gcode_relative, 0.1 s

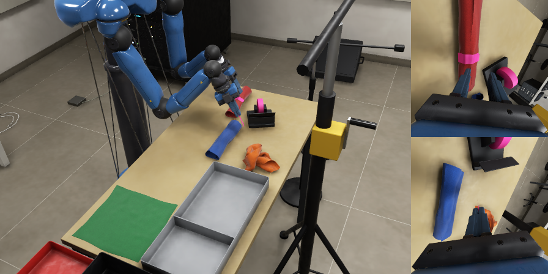R 561 -99 142, 45 8 -89, 77 46 43, 1. L 450 130 89, 53 0 -85, 85 0 53, 40. Base. Camera 1190 -1476 1165, -40 69 -60, 89 46 -6

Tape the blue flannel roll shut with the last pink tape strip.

T1 G91 G1 X-3.7 Y-6.0 Z-2.7 A1.7 B-0.1 C-4.0 S0.0
